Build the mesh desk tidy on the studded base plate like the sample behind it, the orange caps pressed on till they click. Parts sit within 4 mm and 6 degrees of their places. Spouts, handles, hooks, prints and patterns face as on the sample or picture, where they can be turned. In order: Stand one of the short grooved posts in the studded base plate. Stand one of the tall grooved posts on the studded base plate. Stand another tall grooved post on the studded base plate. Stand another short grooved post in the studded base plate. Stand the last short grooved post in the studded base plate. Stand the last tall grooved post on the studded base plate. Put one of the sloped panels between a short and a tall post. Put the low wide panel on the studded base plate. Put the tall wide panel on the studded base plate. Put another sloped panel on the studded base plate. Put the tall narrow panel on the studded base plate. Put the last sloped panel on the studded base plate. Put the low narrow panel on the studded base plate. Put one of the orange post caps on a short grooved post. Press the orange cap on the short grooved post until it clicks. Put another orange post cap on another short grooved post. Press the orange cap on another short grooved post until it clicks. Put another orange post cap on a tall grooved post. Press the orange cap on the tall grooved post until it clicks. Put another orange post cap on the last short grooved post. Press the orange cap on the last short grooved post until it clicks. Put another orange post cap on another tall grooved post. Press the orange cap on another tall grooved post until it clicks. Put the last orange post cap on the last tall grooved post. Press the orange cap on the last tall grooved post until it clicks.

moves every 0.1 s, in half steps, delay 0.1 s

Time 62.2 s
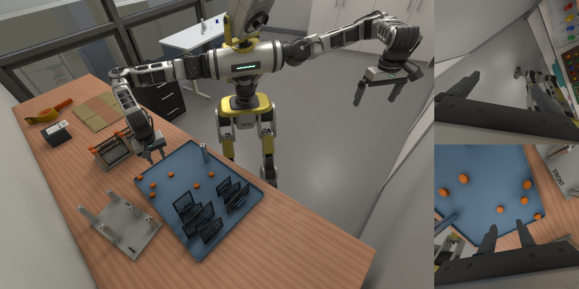C545 R422649388494599510413499452040e391587445 L626622410500600500400500497110e645580478

R561496532508464505500
R561494532509464507500
R561496532509462507500
R561498532507462507500
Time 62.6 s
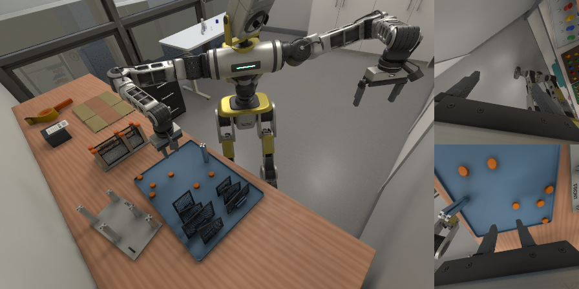C545 R436648394486598513429499430040e393585438 L626622410500600500400500497110e645580478

R560498529505464507500e532474453
R560498529505464508500e537474447
R562498530505464508500e543478444
R558500527505466508500e545482444
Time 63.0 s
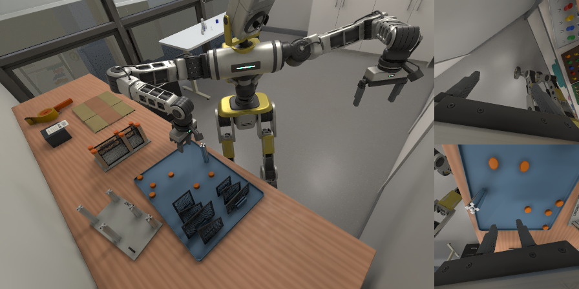C545 R449647401477596512451499413040e400580428 L626622410500600500400500497110e645581478

R550504524503468508500e547484448
R542506520503474506500
R533506513502480504500
R521506508502488502500
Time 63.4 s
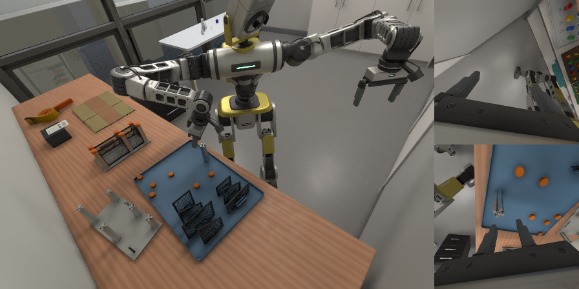C545 R460648406468594509473500404040e410576416 L626622410500600500400500497110e645580478

R512506505500494500500
R506506503500496500500
hold
hold
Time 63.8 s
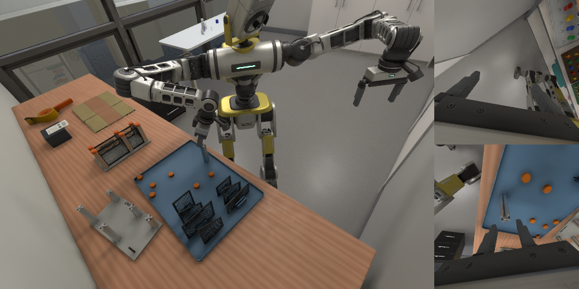C545 R463649407466594507480500402040e413576413 L626622410500600500400500497110e645580478

hold
hold
hold
R500516500500502500500
R498536500
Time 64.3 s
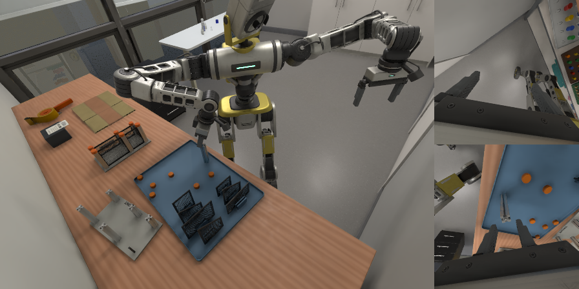C545 R463650407466594507480500402040e413576413 L626622410500600500400500497110e645580478

R498550500500502500500
R498550500
R500540500
R500526500
